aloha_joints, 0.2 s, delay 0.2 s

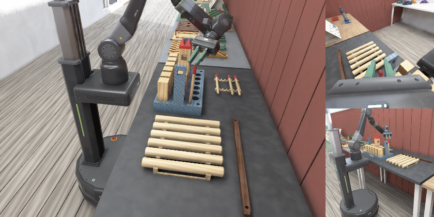R joints -5 39 88 -43 95 -40, 481 -162 1080, -44 -73 -52, -86 52 1, 23. Torso joints 477. Base. Camera 487 -1086 1454, -12 82 -56, 99 15 1
[-0.092, 0.689, 1.541, -0.759, 1.656, -0.701, 0.21, 0.477, 0.000, 0.000, 0.000]

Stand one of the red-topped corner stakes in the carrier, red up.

[-0.093, 0.666, 1.525, -0.762, 1.686, -0.727, 0.21, 0.477, 0.000, 0.000, 0.000]
